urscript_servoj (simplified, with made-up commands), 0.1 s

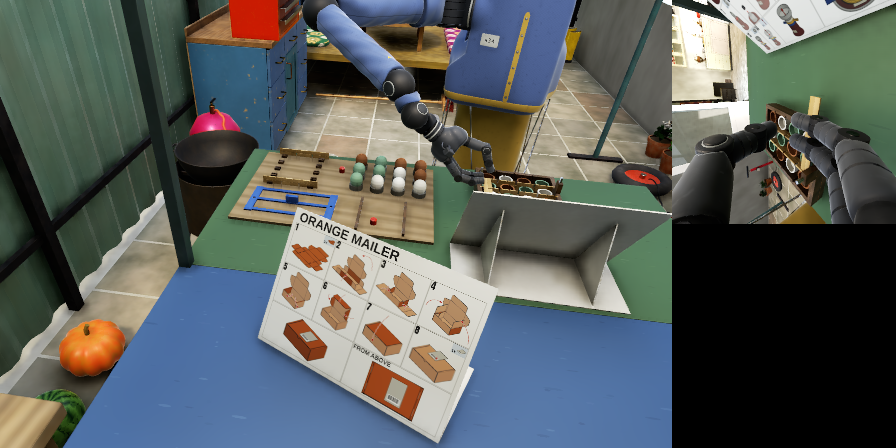R joints 95 38 -109 103 -25 31 -114, 733 71 967, -19 80 -56, 13 -55 -83, 16, tips 0 -20 177, 15 18 178, -15 18 178. Torso joints 667. Base. Camera 1977 146 1604, -75 -32 -59, -42 91 3
servoj([1.6613, 0.6596, -1.9067, 1.7920, -0.4297, 0.5488, -1.9974])
rq_move(228)
set_thumb([0.000, -0.020, 0.177])
set_index([0.015, 0.018, 0.178])
set_middle([-0.015, 0.018, 0.178])
set_torso([0.667])
set_base([0.000, 0.000, 0.0000])

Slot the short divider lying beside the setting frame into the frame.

servoj([1.6240, 0.6751, -1.8920, 1.7793, -0.3874, 0.5741, -2.0117])
set_thumb([0.000, -0.020, 0.176])
set_index([0.015, 0.019, 0.178])
set_middle([-0.015, 0.019, 0.178])
set_base([0.000, 0.000, -0.0001])
